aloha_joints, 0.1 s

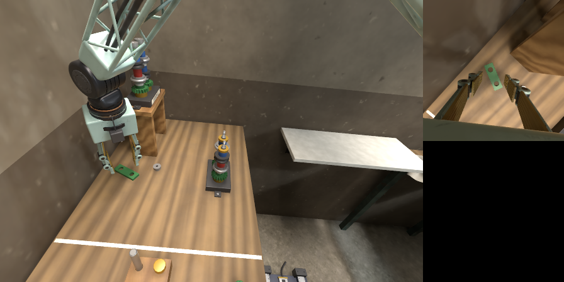R joints -32 52 81 -7 38 32, 858 493 58, 16 1 -99, 10 -99 0, 69. Torso joints 143. Base. Camera 301 462 566, 68 -39 -62, -44 -89 8
[-0.564, 0.913, 1.415, -0.121, 0.672, 0.551, 0.39, 0.143, 0.000, 0.000, 0.000]

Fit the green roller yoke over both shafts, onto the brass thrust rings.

[-0.546, 0.926, 1.371, -0.043, 0.737, 0.322, 0.29, 0.143, 0.000, 0.000, 0.000]
